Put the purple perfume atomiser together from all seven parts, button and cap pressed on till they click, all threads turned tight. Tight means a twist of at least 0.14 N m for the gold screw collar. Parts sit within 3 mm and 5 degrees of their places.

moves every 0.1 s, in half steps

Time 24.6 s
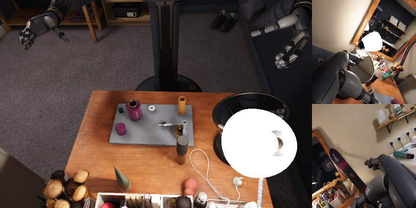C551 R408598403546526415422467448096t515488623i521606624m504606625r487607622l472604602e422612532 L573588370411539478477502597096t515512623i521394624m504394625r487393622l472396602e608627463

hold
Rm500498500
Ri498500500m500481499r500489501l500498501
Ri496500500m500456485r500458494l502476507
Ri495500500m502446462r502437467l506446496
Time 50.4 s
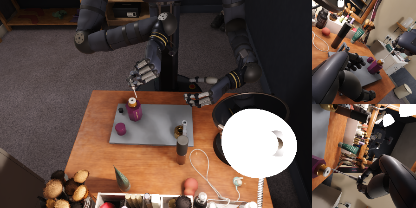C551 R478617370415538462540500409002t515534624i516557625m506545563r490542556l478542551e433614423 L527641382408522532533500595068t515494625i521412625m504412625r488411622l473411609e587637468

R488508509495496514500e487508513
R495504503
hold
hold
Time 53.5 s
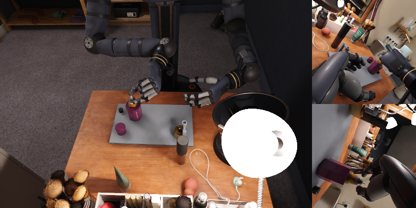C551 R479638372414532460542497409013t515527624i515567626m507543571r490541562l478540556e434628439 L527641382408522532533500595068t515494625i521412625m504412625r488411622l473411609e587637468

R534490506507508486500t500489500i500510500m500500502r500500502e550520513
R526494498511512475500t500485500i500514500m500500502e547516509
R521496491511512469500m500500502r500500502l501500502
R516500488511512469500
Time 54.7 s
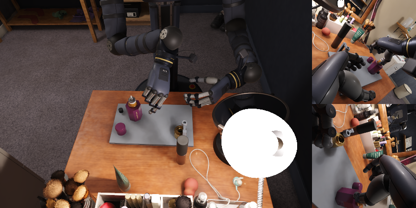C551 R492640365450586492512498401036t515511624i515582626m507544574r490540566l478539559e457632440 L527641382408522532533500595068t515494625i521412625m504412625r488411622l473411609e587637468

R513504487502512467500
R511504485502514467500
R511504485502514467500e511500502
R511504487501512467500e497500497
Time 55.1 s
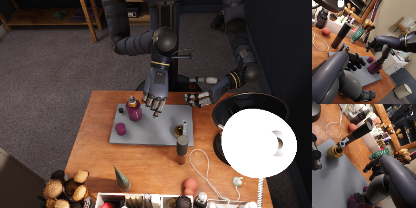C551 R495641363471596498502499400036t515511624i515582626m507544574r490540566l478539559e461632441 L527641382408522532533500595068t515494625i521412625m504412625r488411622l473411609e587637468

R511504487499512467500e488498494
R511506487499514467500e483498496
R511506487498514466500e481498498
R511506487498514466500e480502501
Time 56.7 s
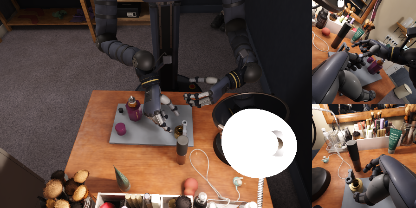C551 R510648351563573473460500408036t515511624i515582626m507544574r490540566l478539559e443635449 L527641382408522532533500595068t515494625i521412625m504412625r488411622l473411609e587637468

R513522493491508479500e498508519
R513524495495504489500e502504508
R510516498497502495500e500500502
R502506500
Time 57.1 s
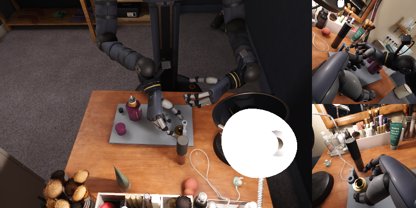C551 R513652349568566468457500410036t515511624i515582626m507544574r490540566l478539559e443636451 L527641382408522532533500595068t515494625i521412625m504412625r488411622l473411609e587637468

hold
hold
R505512497
R509524496e503498493
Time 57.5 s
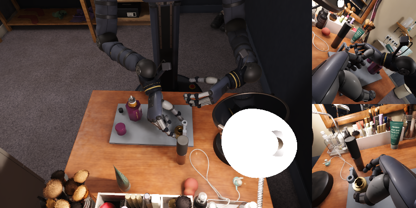C551 R513654349568566468457500410036t515511624i515582626m507544574r490540566l478539559e443636451 L527641382408522532533500595068t515494625i521412625m504412625r488411622l473411609e587637468

R511526495e497494488
R507522496500500502500t500504500i500496500e497494488
R505518497e503498493
R506514499t501512499i501489499m500500498r500501498l501501498e505500497
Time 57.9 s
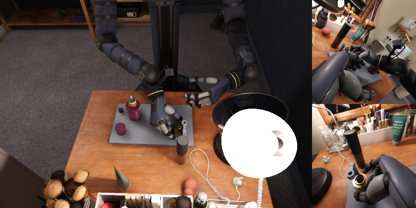C551 R515658348567567468457500410031t515515624i515578626m507544574r490540566l478539559e443635449 L527641382408522532533500595068t515494625i521412625m504412625r488411622l473411609e587637468

R504508499t500502500i500497500m500500501r499500500l501500500
Ri500501500r500500501l500500501
R500500500i499504500
Rt500503500i500496500
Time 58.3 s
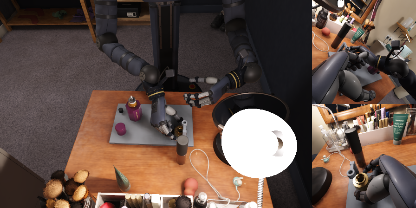C551 R515659348567567468457500410029t515517624i515577625m507544575r490540566l478539560e443635449 L527641382408522532533500595068t515494625i521412625m504412625r488411622l473411609e587637468

Rt500505500i500495500
Rt500505500i500495500
Rt500501500i500499500
Rt500509498i501490498m500500498r500500498l501500499
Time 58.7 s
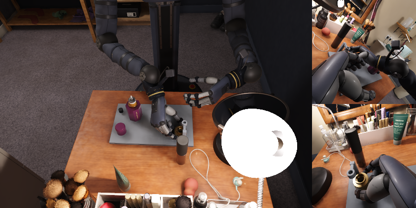C551 R515659348567567468457500410024t515519624i515574626m507544575r490540566l478539560e443635449 L527641382408522532533500595068t515494625i521412625m504412625r488411622l473411609e587637468

Rt501518496i502481495m500500497r500500497l501500497
Rt502524494i503476493m500500497
Rm500500497r500500497l501500497
Rt502524494i503477494m500500497r500500497
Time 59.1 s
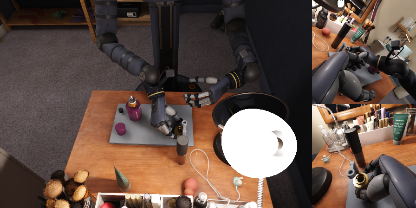C551 R515659348567567468457500410022t515521624i515571625m507544570r490540562l479539556e443635449 L527641382408522532533500595068t515494625i521412625m504412625r488411622l473411609e587637468

Rm500500497r500500497l500500498
Rm500500497r500500497l500500498
R500498500
R500488502i503477493m500500497r500501497l500501498
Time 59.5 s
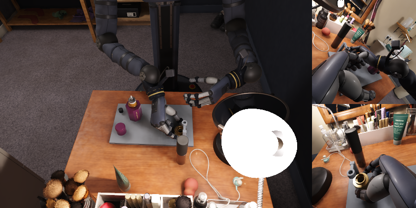C551 R515659348567567468457500410022t515521624i515571625m507544567r491540559l479539554e443635449 L527641382408522532533500595068t515494625i521412625m504412625r488411622l473411609e587637468

R500478508
R497480531t502525493m500500497l500501498
R495488559m500501498r499501499
R496494579
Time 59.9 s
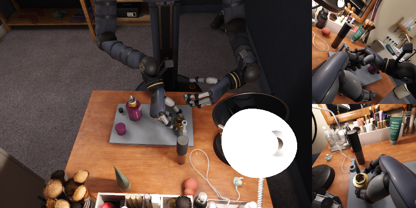C551 R515655357567567468457500410022t515521624i514571625m507544564r490541557l479540552e441636454 L527641382408522532533500595068t515494625i521412625m504412625r488411622l473411609e587637468

R499500582e480514564
R508508560m500501499r500501499l500501499e492510543
R517514531
R515518511
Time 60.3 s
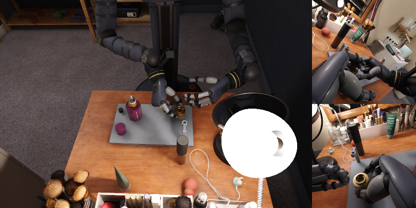C551 R517657369567567468457500410022t515521624i514571625m507546563r490542556l478541551e440639464 L527641382408522532533500595068t515494625i521412625m504412625r488411622l473411609e587637468

R506520501
R500512500
R498504500
hold
hold
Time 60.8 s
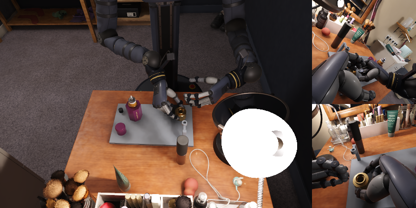C551 R517659369567567468457500410022t515521624i514571625m507546563r490542556l478541551e441639465 L527641382408522532533500595068t515494625i521412625m504412625r488411622l473411609e587637468

Rt500518496i503482496r500501500
Rt500506499i501494499r500501500
Rt500499500i500501500r500499500
Rt500498500i499502500r500499500
Rt500497500i500503500
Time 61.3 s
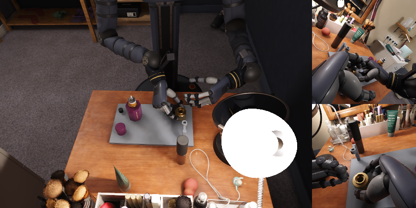C551 R517659369567567468457500410026t516518624i514573625m507546563r490542556l478541551e441639465 L527641382408522532533500595068t515494625i521412625m504412625r488411622l473411609e587637468

Rt500497500i500504500
Rt499497500i500504500m500499505r500500503l500500503
Ri500503500m500498507r500499504l500499503
Rm500498507r500499507l501498506
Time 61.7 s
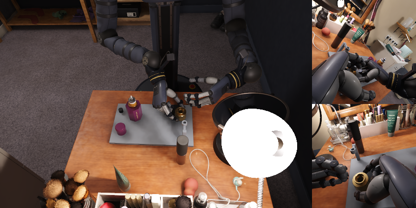C551 R517659369567567468457500410030t515515624i514578625m507544568r490541560l478541554e441639465 L527641382408522532533500595068t515494625i521412625m504412625r488411622l473411609e587637468

Ri501501500m500500506l500499503
R498498500t500498500i501503500m500500504r500499504
R491488504m500500503r500500502l500500502
R482476510t500496500i500504500r500500502
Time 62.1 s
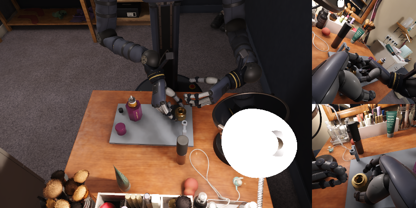C551 R515658369567567468457500410033t515514624i515581625m507543574r490540565l478540557e440639466 L527641382408522532533500595068t515494625i521412625m504412625r488411622l473411609e587637468

R480464511t500489500i500510500
R484456510l500500501
R491460504
R498470500t500498500l501500501e493496487
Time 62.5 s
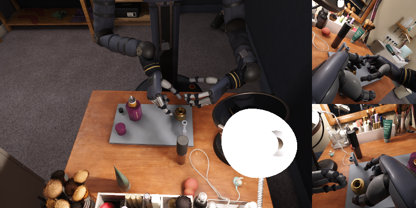C551 R512649371567567468457500410048t515503624i515590625m507543574r490541566l478540559e436638466 L527641382408522532533500595068t515494625i521412625m504412625r488411622l473411609e587637468

R502484500
hold
R500498500
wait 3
Ri500501500m500500501
Rt500496500i502505501m499501512
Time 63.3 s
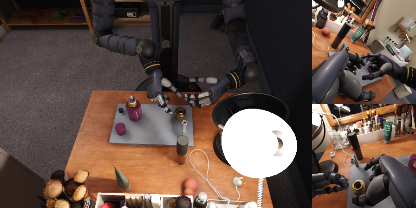C551 R513648371567567468457500410048t515503624i515590625m507543574r490541566l479540559e436638464 L527641382408522532533500595068t515494625i521412625m504412625r488411622l473411609e587637468

Rt500491500i505511500m498513534
Rt500487499i506513499m499544547
Rt500489498i506510498m501557535
Rm502541515
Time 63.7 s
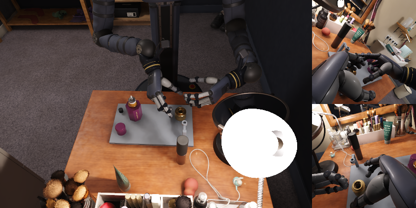C551 R513648371567567468457500410088t515490624i522605624m505582624r490541566l479540559e436638464 L527641382408522532533500595068t515494625i521412625m504412625r488411622l473411609e587637468

Ri502501500m501524501
hold
hold
hold
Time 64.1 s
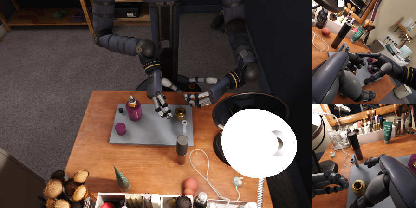C551 R513648371567567468457500410096t515488623i524606624m506606625r490541566l479540559e436638464 L527641382408522532533500595068t515494625i521412625m504412625r488411622l473411609e587637468

hold
hold
R502500500503492505500t500510502i500493501m500495500
R503498497505484511500t500518502i500485501m500487500 L502496501
R503498495505480513500i500486500m500487500 L509474504499492496500
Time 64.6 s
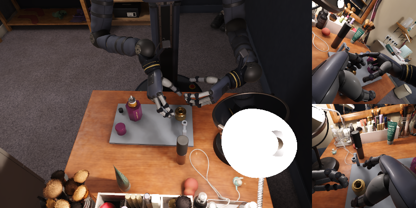C551 R513648370566571475464500407080t515501625i523594625m506597625r490540566l479540559e434637461 L528640382408523531532500595068t515494625i521412625m504412625r488411622l473411609e587637468

R503496495505478513500t500512500i500489500m500488500 L520446506498480490500
R503496495504474518500t500504500m500488500 L529422512497472486500
R505496497505472519500t500506500i500494500m500495500 L532404513497470486500
R505494495505470519500i500495500m500495500 L529396508497470486500e528492516
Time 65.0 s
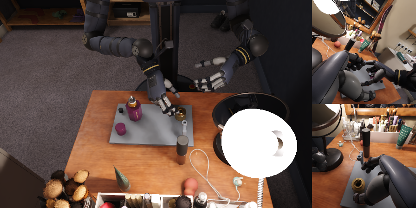C551 R514647370560579488481499402062t515508625i523586625m506585625r490540566l479540559e429632450 L533625383406532513514500599068t515495625i521412625m504412625r488411622l473411609e594636476

R507496494503470520500t501500500i501500500m500499500 L522396497499470486500e516492490
R507496494501470520500t501506500i500497500m500495500r500500499 L498408474501474487500e497492451
R505496495501470520500t500501500i500498500m500498500r499500500 L472424449500478490500
R507498494501470520500t500507500i500495500m500496500r500500499 L447450430501484494500
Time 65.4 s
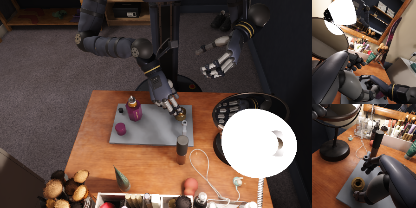C551 R515647369546589503507500400054t515513625i524582625m506582625r490540566l479540559e426625439 L532604375409542493492500600068t515495625i521412625m504412625r488411622l473411609e594635467

R507498496499470521500t500499500i500499500m501500500r500500501 L432476421501488496500
R507496496497470521500i500501500m500501500 L428490418e471474420
R508496498494470520500 L428496420500500500500e497458418
R508498498494470520500i500501500 L429500418499506502500e502452419
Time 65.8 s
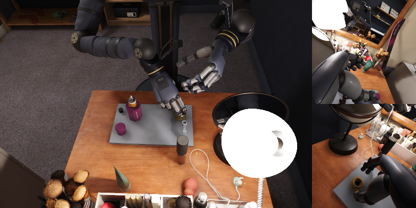C551 R516647369530595509530500405054t515513625i524582625m506582625r490540566l479540559e427619431 L516602357410543491490500599068t515495625i521412625m504412625r488411622l473411609e587628448

R508498498494470520500 L428500418499512506500e501442416
R507498496492470518500 L426502419500516508500e500430414
R508498498490470517500 L426506421500520510500e493424417
R508500500490472517500 L422522438501524512500e466440432
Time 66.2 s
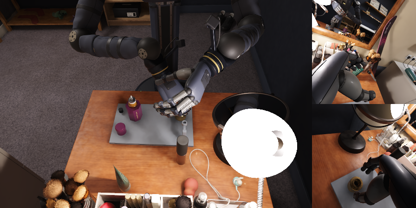C551 R517647368514599508551499414054t515512625i524582625m506582625r490540566l479540559e428614425 L499602340407537504505500600068t515495625i521411625m504412625r488411622l473411609e586614429

R506500501490472517500 L417538462501528514500
R506502501490470517500 L418554492502530516500
R504504501489474515500 L426560517502530516500
R504512501492482508500 L444552525503526514500e442498497
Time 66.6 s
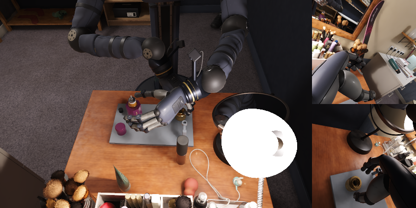C551 R518648368501600501568500426054t515512625i524582625m506582625r490540566l479540559e429611421 L481613341407526527528500596068t515495625i521412625m504412625r488411622l473411609e570610423

R504522501495490503500 L464534521502518510500e466490494
R502516501499496502500 L482518510501508504500e485492495
R502506501 L497506503500502502500e496498499
hold
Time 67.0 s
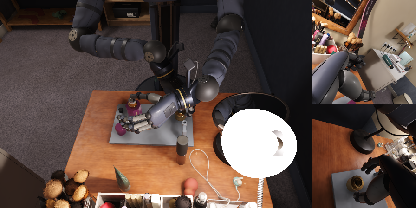C551 R518650368500600500570500428054t515512625i524582625m506582625r490540566l479540559e430611421 L478616343408522533533500594068t515495625i521411625m504412625r488411622l473411609e565608422

hold
R500512500
R500526500
R500528500
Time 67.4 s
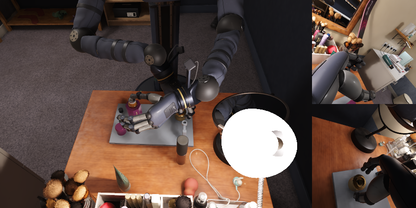C551 R518654368500600500570500428054t515512625i524582625m506582625r490540566l479540559e430612422 L478616343408522532533500594068t515495625i521411625m504412625r488411622l473411609e565608422

R500524500t500504500i500496500m500496500
R500520500i500498500m500498500r500500499
R500516500t500512498i500494499m500495499r500500497l500500498
R500508500t500502500i500499500m500499500r500499500l500499500
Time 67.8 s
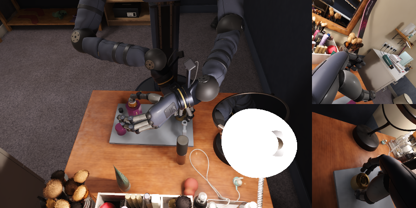C551 R518658368500600500570500428042t515520624i524577625m506578625r490540565l479540558e430614423 L478616343408522532533500594068t515495625i521411625m504412625r488411622l473411609e565608422

Rt500509498i500494499m500494499r500500499l500500499
Rt500496501i500500501m500500501r500500501l500500501
Rt500502500i500496500m500496500l500500501
Rt500497501i500501501m500496501
Rt500499500i500501500m500495500
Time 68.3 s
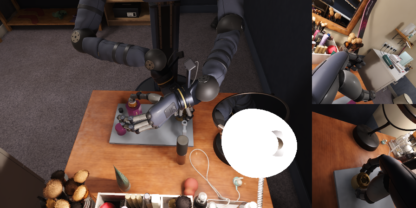C551 R518658368500600500570500428039t515520624i524575625m506574625r490540566l479539559e430614423 L478616343408522532533500594068t515495625i521411625m504412625r488411622l473411609e565608422

Rm500498500
Rt500509499i500495499m500497499r500500499l500500499
Rt501515497i499491499m500495498r500500497l501500497
Rt501511498i499494499m500496498
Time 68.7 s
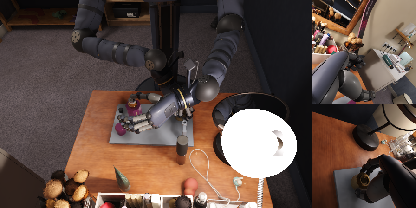C551 R518658368500600500570500428036t515522624i524573625m506573625r490540564l479539558e430614423 L478616343408522532533500594068t515495625i521411625m504412625r488411622l473411609e565608422

Rt500510498i499495499m500494498r500500497l501501497
Rt500512498i499494499m500493498r500500497
Rt501515497i499493499m500492498r500500497l500500498
Rr500500497l500500498
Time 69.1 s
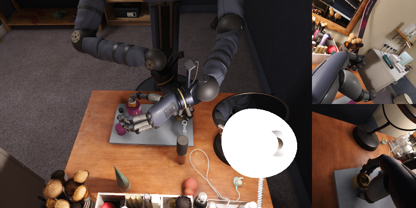C551 R518658368500600500570500428035t515522624i523573625m506572625r490540561l479540555e430614423 L478616343408522532533500594068t515495625i521411625m504412625r488411622l473411609e565608422

R499490502500496500500t501516497i500492499m500491498l500500498
R497470503500492500500t501516496r500501497l500501498
R491460504500484498500
R485466506500472498500
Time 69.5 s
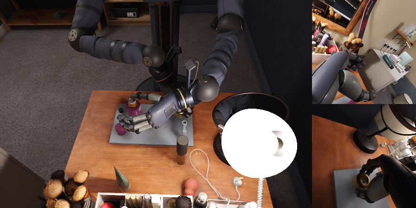C551 R517653369500600500574500433035t515522624i524572625m506572625r491541557l479541552e428611422 L478616343408522532533500594068t515495625i521411625m504412625r488411622l473411609e565608422

R479474507500464500500r499501499l500501499
R478478509500462500500t501517496i498491498m500490497
R476478512500464500500t501516496i498492498m500491497r500501499l500501499
R476478512500464500500i499492498r500502499
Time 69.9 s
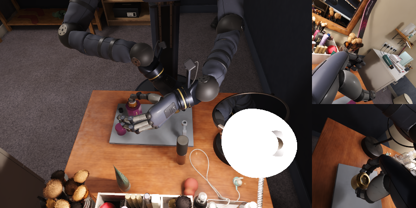C551 R512648371500600500590500456034t515522624i524572625m506572625r490541557l478542551e421606420 L478616343408522532533500594068t515495625i521411625m504412625r488411622l473411609e565608422

R476478510500462500500
R476480510502462500500
R476480510502462500500
R474480510500464500500
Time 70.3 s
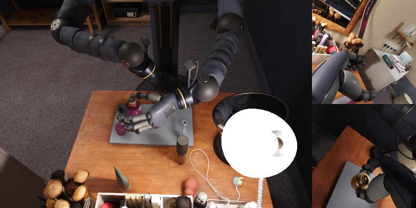C551 R507643373501600500599499484034t515522624i524572625m506572625r490543556l478542551e418601419 L478616343408522532533500594068t515495625i521411625m504412625r488411622l473411609e565608422

R476478512500464500500
R476478512500462502500
R476480510500462502500
R476480510500462500500
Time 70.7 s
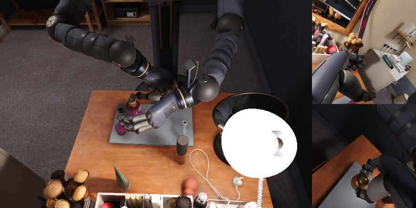C551 R501638375500600500599500512034t515522624i524572625m506572625r490543556l478542551e416598418 L478616343408522532533500594068t515495625i521411625m504412625r488411622l473411609e565608422

R476480512500462500500e496480491
R474480512500464500500
R476478510500464500500
R476480510500462502500
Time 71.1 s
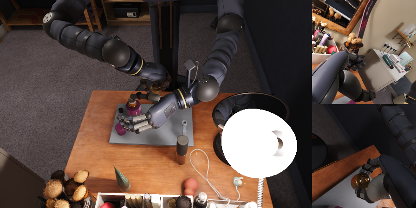C551 R496634378501600499592500540034t515522624i524572625m506572625r490543556l478542551e416594416 L478616343408522532533500594068t515495625i521411625m504412625r488411622l473411609e565608422

R476480510500462502500
R476480512502464501500
R476478510502464500500
R475480508500462500500
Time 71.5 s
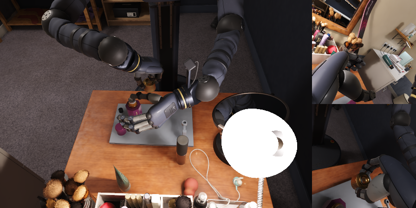C551 R490629380501600500576499564034t515522624i524572625m506572625r490543556l478542551e417591414 L478616343408522532533500594068t515495625i521411625m504412625r488411622l473411609e565608422

R474482502500462500500
R472484496500464502500
R471486492500464502500
R472490486500462500500e510468481
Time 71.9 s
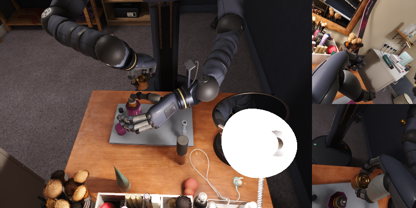C551 R484626380500600500555500584034t515522624i524572625m506572625r490543556l478542551e419588411 L478616343408522532533500594068t515495625i521411625m504412625r488411622l473411609e565608422

R473494482500462500500e509454477
R476496477500464502500e515452476
R478500476500464502500e521458477
R480500474500464500500e522462480
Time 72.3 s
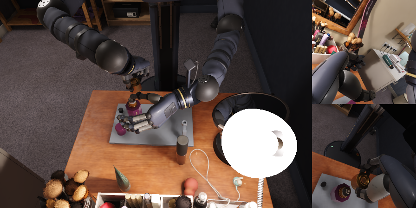C551 R478625375500600500529500596034t515522624i524572625m506572625r490543556l478542551e422578406 L478616343408522532533500594068t515495625i521411625m504412625r488411622l473411609e565609422

R482500477500468500500e523468482
R488502482500476500500e519470485
R493502489498484500500e510478491
Re503492497
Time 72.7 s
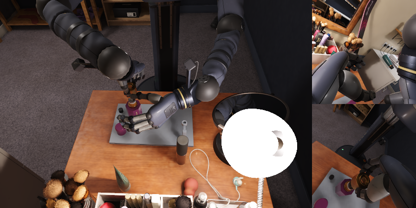C551 R475625371500600500510500599034t515522624i524572625m506572625r490543556l478542551e426572403 L478616343408522532533500594068t515495625i521411625m504412625r488411622l473411609e565609422

hold
hold
R500500500
L505500503499496496500
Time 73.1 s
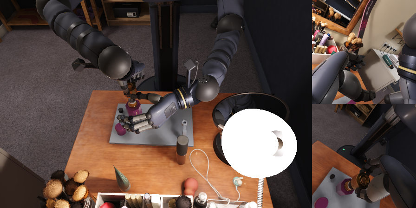C551 R475625371500600500510500600034t515522624i524572625m506572625r490543556l478542551e426572403 L478616343408523532533500594068t515495625i521411625m504412625r488411622l473411609e565608422

L517500512497490488500
L530502522496484482500
L538508530495480479500
L536524533495478477500
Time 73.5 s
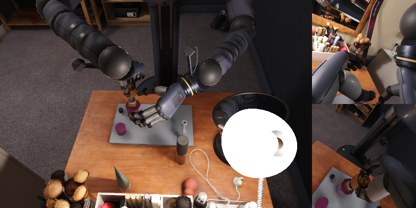C551 R475625371500600500510500600034t515522624i524572625m506572625r490543556l478542551e426572403 L485618347409537519520500598068t515495625i521411625m504412625r488411622l473411609e578612426

L527550529496478476500
L516572525498484482500
L504586528499494494500
L497584538501506506500
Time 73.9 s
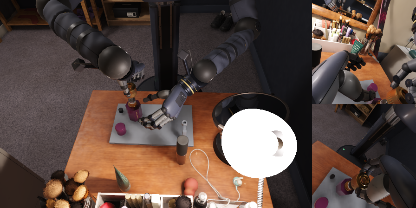C551 R475625371500600500510500600034t515522624i524572625m506572625r490543556l478542551e426572403 L488635354412545510512500599068t515495625i521411625m504412625r488411622l473411609e585618433

L492570547504516518500
L492554545505522523500
L491540541506524525500
L490526535503520522500
